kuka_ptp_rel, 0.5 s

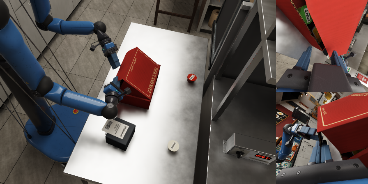R joints 14 5 81 78 -99 128, 466 -88 156, 6 98 -20, 70 -18 -69, 6. L joints -9 -13 112 43 -64 35, 453 19 148, 45 -69 -57, 31 -48 82, 59. Torso joints 815. Base. Camera 543 -824 1067, 3 59 -81, 100 2 6

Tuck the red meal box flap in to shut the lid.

R: PTP_REL {A1 0.03, A2 -0.50, A3 -0.35, A4 -0.67, A5 0.86, A6 -4.16}
R: GRIP(0.2)
L: PTP_REL {A1 -1.07, A2 0.57, A3 -3.80, A4 -0.32, A5 3.47, A6 -0.83}
